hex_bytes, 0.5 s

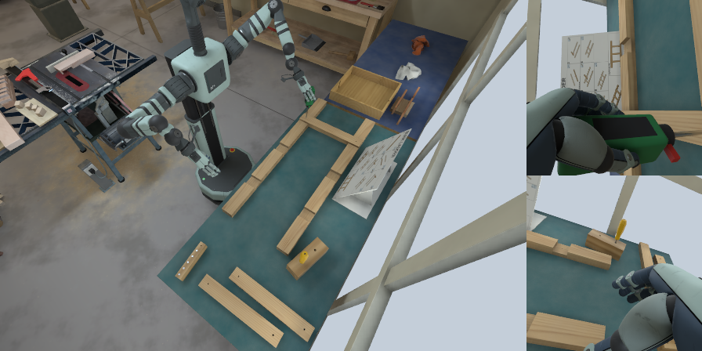R -241 906 639, 38 89 25, 55 0 -83, 80, tips 13 -7 104, 18 86 105, 3 86 105, -11 86 102. L 234 989 1165, 47 88 7, -27 6 96, 36, tips 9 -20 106, 22 -67 106, 4 -69 107, -11 -92 102. Base. Camera 1206, -2 84 54, 100 2 0

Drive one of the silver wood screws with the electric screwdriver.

8057FF80180080080000080080080080080080080080080080080080080480880D800800800BCF80D803800800800800800800800806837818800800800
